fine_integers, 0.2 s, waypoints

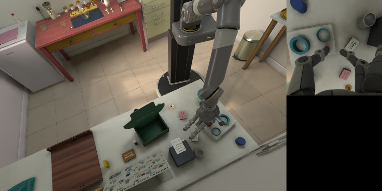R 707 -93 86, 20 6 -98, 26 -96 -1, 34, tips 0 -30 176, 30 124 158, 0 27 178, -30 124 157. Base. Camera 974 -385 951, -54 -4 -84, 15 98 -15
70723,-9341,8604,-30646,-4090,-3194,3360,0,-2970,17612,3035,12380,15769,0,2721,17791,-3034,12437,15734,0,0,0

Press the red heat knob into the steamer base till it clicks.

70699,-9374,8554,-30650,-4079,-3208,3390,0,-2935,17603,3034,12479,15741,0,2703,17783,-3034,12452,15758,0,0,0
